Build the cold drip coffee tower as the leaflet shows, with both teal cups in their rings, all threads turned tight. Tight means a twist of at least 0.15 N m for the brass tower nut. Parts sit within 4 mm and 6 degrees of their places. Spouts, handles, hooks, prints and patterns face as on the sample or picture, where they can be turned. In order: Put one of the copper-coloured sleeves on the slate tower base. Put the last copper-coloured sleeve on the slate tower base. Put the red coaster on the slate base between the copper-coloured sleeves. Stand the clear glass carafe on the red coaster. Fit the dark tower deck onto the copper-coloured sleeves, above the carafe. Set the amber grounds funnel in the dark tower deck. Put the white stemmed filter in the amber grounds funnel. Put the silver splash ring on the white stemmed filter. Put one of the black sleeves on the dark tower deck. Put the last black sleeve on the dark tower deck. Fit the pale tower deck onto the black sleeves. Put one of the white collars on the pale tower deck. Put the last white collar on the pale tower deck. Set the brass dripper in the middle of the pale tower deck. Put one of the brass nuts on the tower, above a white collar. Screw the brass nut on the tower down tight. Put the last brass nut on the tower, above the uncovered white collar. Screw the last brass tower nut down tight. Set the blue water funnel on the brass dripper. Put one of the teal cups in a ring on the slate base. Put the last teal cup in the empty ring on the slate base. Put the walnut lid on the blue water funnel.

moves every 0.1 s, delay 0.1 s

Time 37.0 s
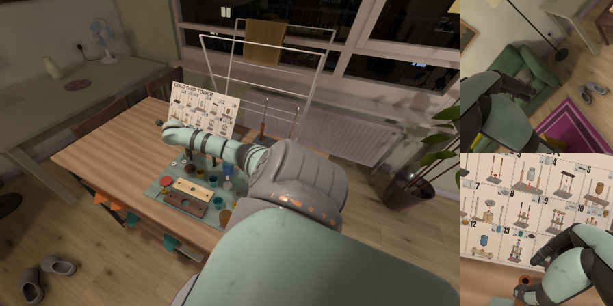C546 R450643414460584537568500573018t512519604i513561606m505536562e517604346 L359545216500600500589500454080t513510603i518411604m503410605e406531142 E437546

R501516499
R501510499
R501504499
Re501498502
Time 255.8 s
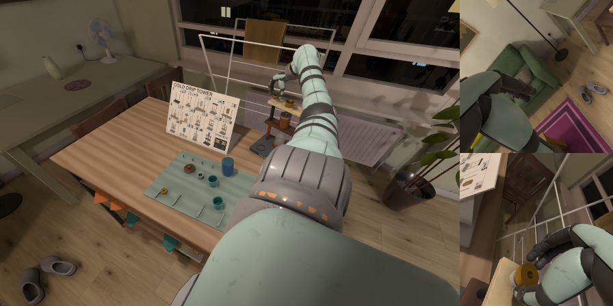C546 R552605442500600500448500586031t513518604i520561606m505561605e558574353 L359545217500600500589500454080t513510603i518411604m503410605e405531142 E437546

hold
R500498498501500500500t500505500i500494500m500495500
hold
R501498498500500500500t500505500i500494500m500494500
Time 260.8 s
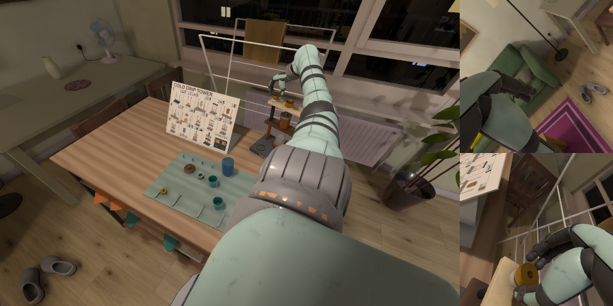C546 R552606442499600500445500584031t512517604i520561606m505561605e558573353 L359545217500600500589500454080t513510603i518411604m503410605e405531142 E437546

Rt500505500m500495500
R500498499t500502500i500495500m500495500
Ri499500500m500499500
Rt501506499i499498500m500498499
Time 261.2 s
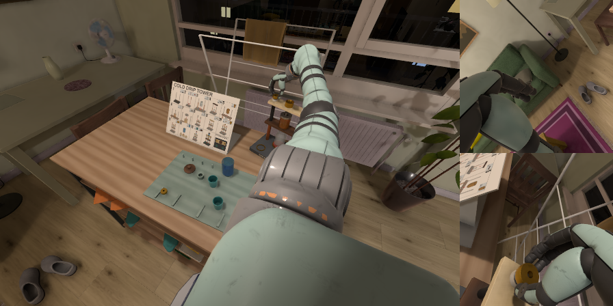C546 R552605442499600500445500584024t512520605i521556605m505556606e558573353 L359545217500600500589500454080t513510603i518411604m503410605e405531142 E437546

Rt501511498i499497499m500496498
Rt501512497i499495499
R500498499501503500500t501513497i499494498m500494498
R500498499500517499500t501512497
R501498499500533499500
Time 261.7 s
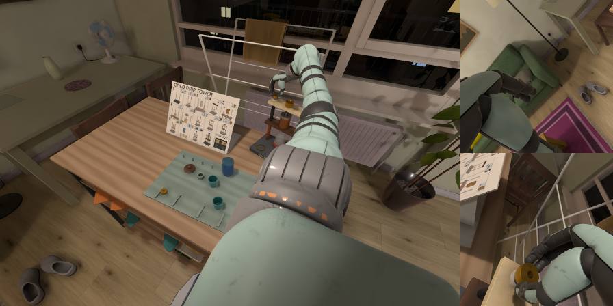C546 R552606442499600500447499585022t513521604i520555605m505556605e559574353 L359545217500600500589500454080t513510603i518411604m503410605e405531142 E437546

R500499499500540500500
R500498499500541501500
R501498499501541501500e497505500
R500499499501541500500
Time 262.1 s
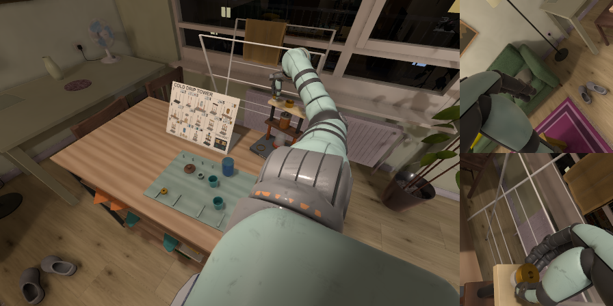C546 R552606442500600500499500600022t512521604i520555605m505556605e564577348 L359545217500600500589500454080t513510603i518411604m503410605e405531142 E437546

R500498499500541500500
R500498499500542500500
R500498499500542500500
R501498498500541500500
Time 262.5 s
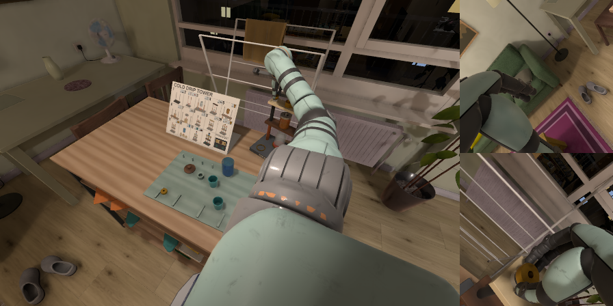C546 R552606442500600500558500581022t512521604i520555605m505556605e557578352 L359545217500600500589500454080t513510603i518411604m503410605e405531142 E437546

R500498498500541500500
R500498499500539500500t501509498i500496499m500495498
R500498498501524500500t500503500i500499500m500498500
Rt500499500i500501500m500501500
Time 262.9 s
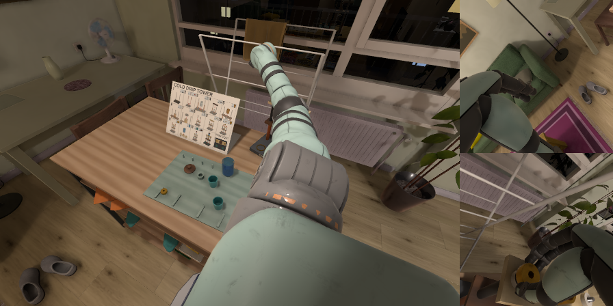C546 R552606442500600499594500533022t512521604i520555605m505556605e539572360 L359545217500600500589500454080t513510603i518411604m503410605e405531142 E437546

R501498498500501501500i500501500m500501500
Rt501498500i500502500m500501500
Rt501498500i500502500m500502500
Rt501497500i500503500m500503500
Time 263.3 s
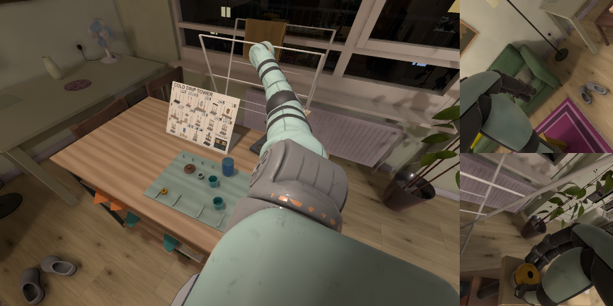C546 R552606442500600500596500526026t512519605i520557605m505558606e537571361 L359545216500600500589500454080t513510603i518411604m503410605e405531142 E437546

Rt500498500
Rt500499500i500502500
Rm500501499
hold
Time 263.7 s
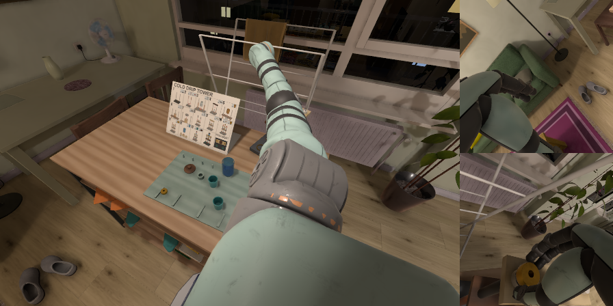C546 R552606442500600500596500526031t512517605i520560605m505561606e537571361 L359545217500600500589500454080t513510603i518411604m503410605e405531142 E437546

hold
hold
hold
R500498499500479500500
R500499499500458500500
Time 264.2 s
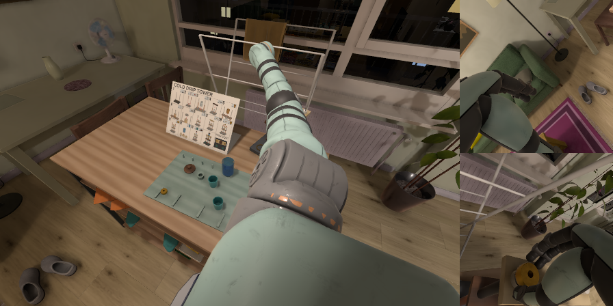C546 R552606442500600500596500526032t512517605i520561605m505561605e537571361 L359545217500600500589500454080t513510603i518411604m503410605e405531142 E437546

R502498497500451500500e554515475
R502497497500450501500
R501497497500450501500
R500498498501450500500
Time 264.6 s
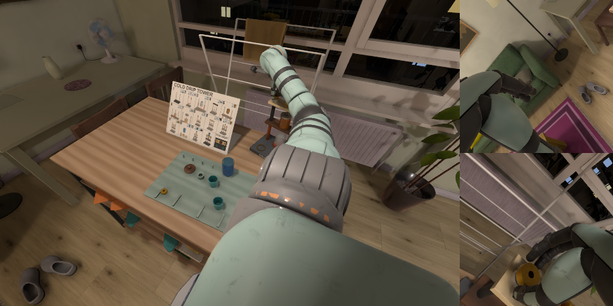C546 R552606442500600499558500581032t512517605i520561605m505561605e557577352 L359545216500600500589500454080t513510603i518411604m503410605e405531142 E437546

R499498499501450500500
R500498500500450501500
R500498500500450501500
R500498499501454500500
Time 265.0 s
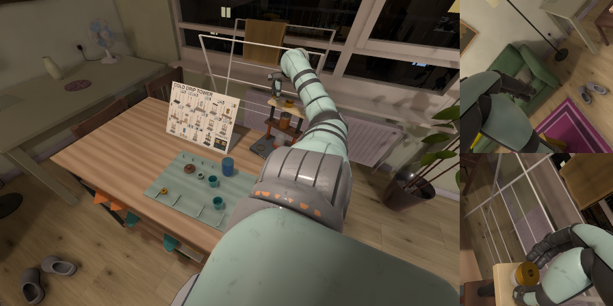C546 R552606442500600499487501599032t512517605i520561605m505561605e564577349 L359545217500600500589500454080t513510603i518411604m503410605e405531142 E437546

R500497499501471500500
hold
R500497498500498500500
Rt500503500i500497500m500498500
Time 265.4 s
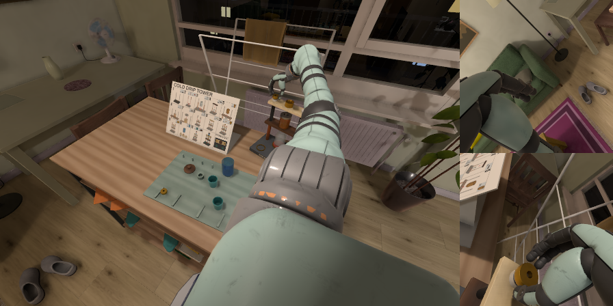C546 R552606442500600500445500584032t512517605i520561605m505561605e559573352 L359545217500600500589500454080t513510603i518411604m503410605e405531142 E437546

Rt500506500i500495500m500495500
Ri500495500
Rt500505500i500495500m500495500
Rt500499500m500498500
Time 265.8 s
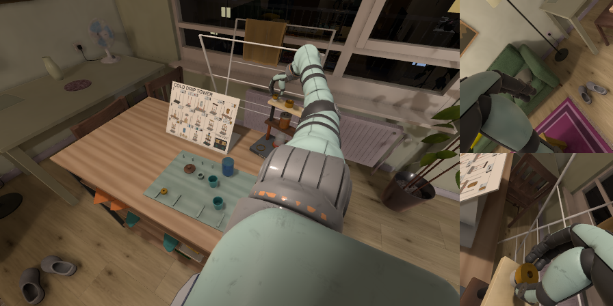C546 R552606442499600500445500583024t512521605i520557605m505558605e559573353 L359545217500600500589500454080t513510603i518411604m503410605e405531142 E437546

Rt500505499i499498500
Rt501509498i499497499m500498499
Rt501513496i499496498m500496498
R500499499500503500500t501512497
R500499499500518500500t501512497i499494498m500495498
R501498499500533499500i499494499
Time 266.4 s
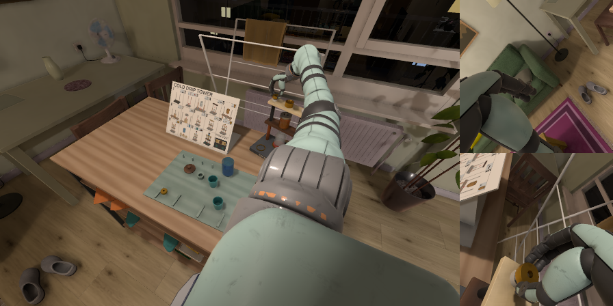C546 R552606442500600500446500584022t512522604i520555605m505556605e559573353 L359545217500600500589500454080t513510603i518411604m503410605e405531142 E437546

R500498499500540500500
R500498499501541500500e506506494
R500498499501541500500
R500499499500541501500
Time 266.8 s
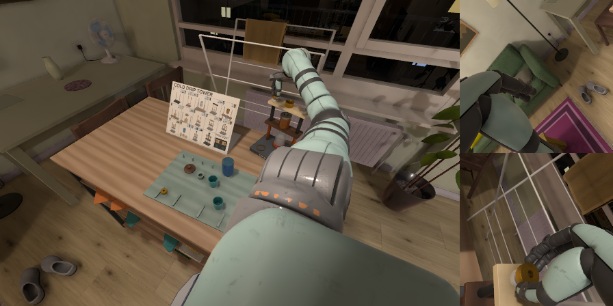C546 R552606442501600500499500600022t512522604i520555605m506556605e565577348 L359545217500600500589500454080t513510603i518411604m503410605e405531142 E437546

R500498499500541501500
R500498499500542500500
R500498499500542500500
R501498499501541500500
